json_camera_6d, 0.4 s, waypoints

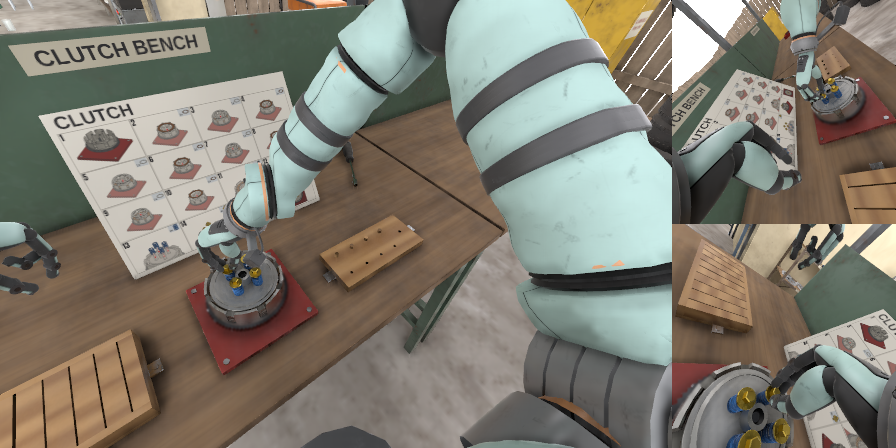R -197 73 515, -5 70 71, -99 -15 8, 6, tips 9 29 104, 19 46 104, 6 49 105. L -379 70 371, -4 70 71, -39 65 -65, 5, tips 13 -27 105, 13 -52 106, 6 -37 62. Base. Head -29 41. Camera 552, 5 -70 -71
{"right": {"position": [-0.197, 0.073, 0.515], "rotation": [-0.163, 0.694, -0.701, -0.985, -0.154, 0.077], "gripper": 0.006, "thumb": [0.009, 0.029, 0.104], "index": [0.019, 0.046, 0.104], "middle": [0.006, 0.049, 0.105]}, "left": {"position": [-0.379, 0.070, 0.371], "rotation": [0.918, 0.308, -0.249, -0.393, 0.646, -0.655], "gripper": 0.005, "thumb": [0.013, -0.027, 0.105], "index": [0.013, -0.052, 0.106], "middle": [0.006, -0.037, 0.062]}, "base": [0.000, 0.000, 0.000], "head": [-0.509, 0.708]}

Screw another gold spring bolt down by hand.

{"right": {"position": [-0.197, 0.074, 0.515], "rotation": [-0.874, 0.311, -0.373, -0.483, -0.641, 0.597], "gripper": 0.000, "thumb": [0.014, 0.046, 0.098], "index": [0.018, 0.040, 0.102], "middle": [0.005, 0.039, 0.101]}, "left": {"position": [-0.381, 0.071, 0.370], "rotation": [0.919, 0.308, -0.248, -0.393, 0.646, -0.654], "gripper": 0.005, "thumb": [0.013, -0.028, 0.105], "index": [0.013, -0.052, 0.106], "middle": [0.005, -0.037, 0.062]}, "base": [0.000, 0.000, 0.000], "head": [-0.509, 0.708]}
